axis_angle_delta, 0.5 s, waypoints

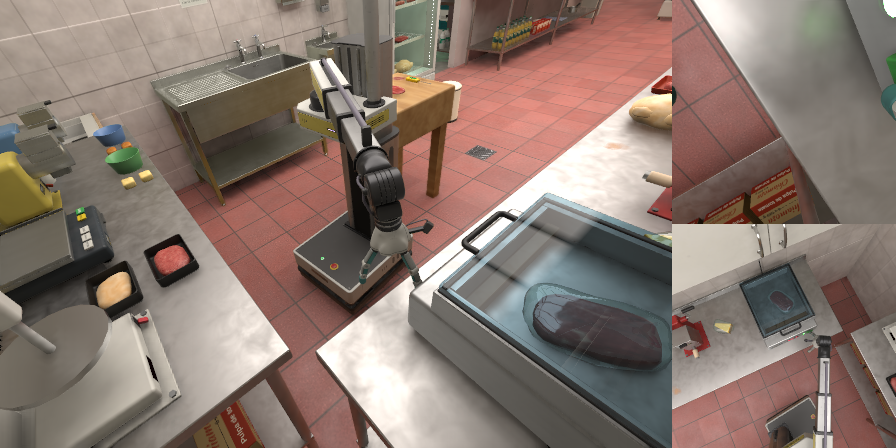R 500 692 75, 1 13 -99, 91 40 6, 142, tips 0 -82 147, 66 38 149, -71 41 147. Camera 918 1009 704, -47 -59 -66, -71 70 -11

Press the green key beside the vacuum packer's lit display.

position: 0.0 0.1 0.0; rotation: 0.62 0.70 0.36 0.1; thumb: 0.0 -0.1 0.0; index: 1.3 0.7 -0.6; middle: 0.0 0.0 0.0
